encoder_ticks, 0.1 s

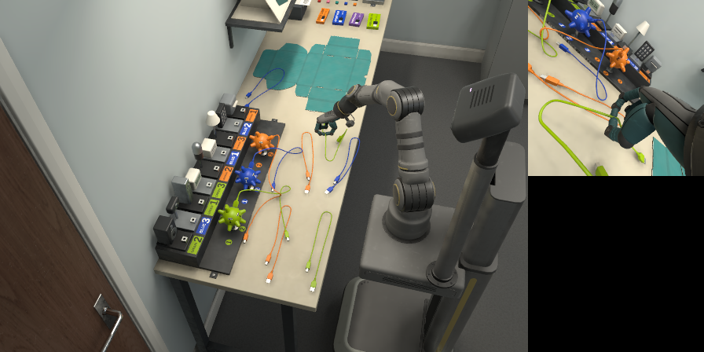R joints 68 33 13 99 44 40 -89, 392 -330 85, 0 8 -100, 100 0 0, 0, tips 16 32 90, 19 42 91, 5 37 53. Torso joints 576. Base. Camera 137 1012 1491, 23 -60 -77, -96 -28 -7
2824,2419,2194,3179,2548,2502,1035,0,16,32,90,19,42,91,5,37,53,576,0,0,2048

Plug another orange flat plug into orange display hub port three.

2833,2432,2229,3248,2596,2425,973,0,16,39,87,17,37,87,5,37,54,576,0,0,2048
